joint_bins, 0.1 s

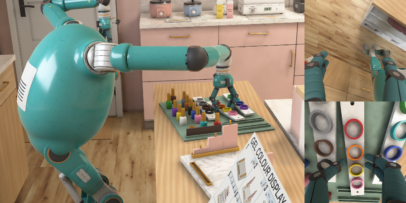R joints 97 65 -78 87 90 -82 48, 567 -268 36, 1 -5 -100, 100 -7 2, 46, tips 0 -32 145, 12 31 147, -12 31 147. L joints 121 125 -75 143 -60 95 -44, 265 349 218, 0 0 -100, 0 -100 0, 126, tips 0 75 145, 12 -74 147, -12 -74 147. Torso joints 415. Base. Camera -465 -1842 750, 38 86 -34, 91 -42 -4

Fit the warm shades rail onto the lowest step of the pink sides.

128 128 128 128 128 128 128 76 128 129 128 128 126 128 128 126 128 128 128 128 128 128 128 128 255 128 128 128 128 128 128 128 128 128 128 128 128 128
